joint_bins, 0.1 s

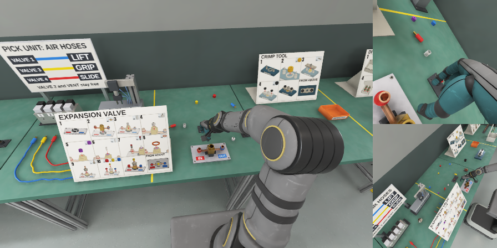R joints 34 17 32 121 18 10 -40, 498 8 87, 1 -5 -100, 96 29 0, 26, tips 12 13 105, 13 66 106, 5 37 62. Torso joints 527. Base. Camera 19 150 680, 69 -8 -72, -11 -99 0

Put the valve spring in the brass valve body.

127 139 131 115 122 136 118 46 128 128 128 128 127 128 128 128 128 128 128 128 128
